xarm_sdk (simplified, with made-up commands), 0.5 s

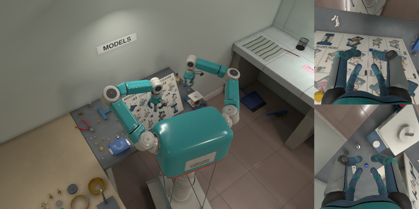R 509 -227 121, -1 0 -100, -28 96 0, 31, tips 0 -22 123, 23 0 124, 0 22 123, -23 0 123. L 331 102 177, 0 0 -100, -91 41 0, 38, tips 0 26 123, 26 0 123, 0 -26 123, -26 0 123. Base. Camera -662 488 1474, 60 -24 -77, -35 -94 2
right.set_servo_cartesian([508.6, -226.9, 121.2, 179.9, -0.8, -163.5])
right.set_gripper_position(211)
right.move_thumb(0.0, -22.4, 122.7)
right.move_index(22.6, 0.0, 123.5)
right.move_middle(0.0, 22.4, 123.4)
right.move_ring(-22.8, 0.0, 123.4)
left.set_servo_cartesian([331.5, 102.1, 177.4, -179.8, -0.2, -114.4])
left.set_gripper_position(258)
left.move_thumb(0.0, 25.7, 122.9)
left.move_index(25.9, 0.0, 122.9)
left.move_middle(0.0, -26.0, 123.0)
left.move_ring(-25.5, 0.0, 123.1)
base.move(0.0, 0.0, 0.0)

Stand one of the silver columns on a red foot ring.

right.set_servo_cartesian([586.8, -236.2, 97.4, 179.8, -0.3, -165.7])
right.set_gripper_position(210)
right.move_thumb(0.0, -22.5, 122.7)
right.move_index(22.2, 0.0, 123.1)
right.move_middle(0.0, 22.3, 123.4)
right.move_ring(-22.5, 0.0, 123.0)
left.set_servo_cartesian([331.7, 102.1, 177.3, -179.8, -0.2, -114.4])
left.set_gripper_position(260)
left.move_thumb(0.0, 25.8, 122.9)
left.move_index(26.7, 0.0, 122.8)
left.move_ring(-25.6, 0.0, 123.0)
